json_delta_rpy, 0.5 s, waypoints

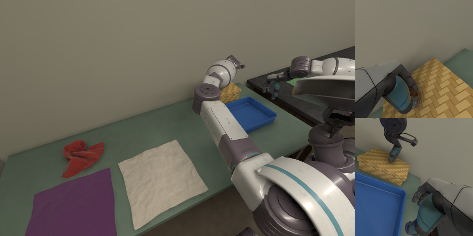R 647 -396 161, 0 0 -100, 97 -26 0, 61, tips 21 17 154, 30 98 155, 5 98 155. L 954 -240 109, 1 2 -100, -100 5 -1, 15, tips 21 -37 152, 30 -71 154, 6 -73 154. Base. Camera 47 497 773, 70 -29 -65, -42 -90 -5

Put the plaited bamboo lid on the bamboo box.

{"right": {"position": {"x": -0.2, "y": 0.4, "z": 0.1}, "thumb": {"thumb_x": -0.1, "thumb_y": 0.4, "thumb_z": 0.0}, "middle": {"middle_x": 0.0, "middle_y": 0.1, "middle_z": 0.0}}, "left": {"position": {"x": -0.3, "y": 0.5, "z": -4.4}, "rotation": {"roll": 0.4, "pitch": -0.3, "yaw": -0.2}, "grip": 0.00, "thumb": {"thumb_x": -0.2, "thumb_y": -13.2, "thumb_z": -3.8}, "index": {"index_x": -0.5, "index_y": 8.6, "index_z": -2.9}, "middle": {"middle_x": 0.1, "middle_y": 5.8, "middle_z": -2.3}}, "base": {"forward": 0.1, "left": -0.1, "turn_left": 0.0}}
